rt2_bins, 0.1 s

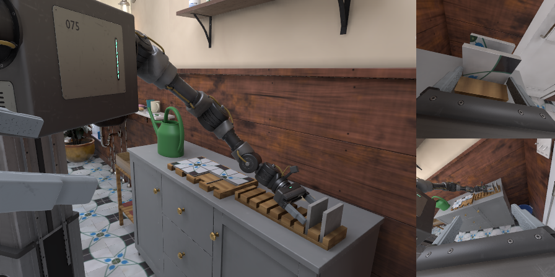R 344 -348 435, 35 87 -34, 86 -44 -26, 110. L 662 323 59, 75 -56 -37, -60 -80 0, 99. Base. Camera 536 -524 505, -26 94 -24, 96 27 2

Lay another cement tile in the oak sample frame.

0 128 128 128 128 128 128 0 128 128 129 128 128 128 47 128 128 128
